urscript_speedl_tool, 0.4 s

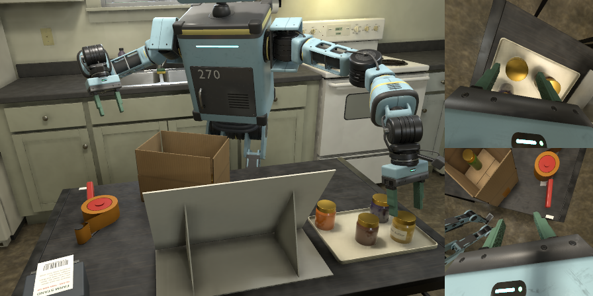R -406 339 1177, 27 89 -38, -80 -1 -60, 60. L 467 510 769, 9 97 -23, -93 0 -37, 76. Base. Camera 1362, -1 39 92, 100 3 0

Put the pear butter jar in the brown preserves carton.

speedl(in_tool([0.000, 0.000, 0.000, 0.00, 0.00, 0.00]), a=5) # right
rq_move(116) # right
speedl(in_tool([-0.022, 0.001, 0.078, 0.00, 0.00, 0.00]), a=5) # left
rq_move(79) # left
set_base([0.000, 0.000, 0.000])
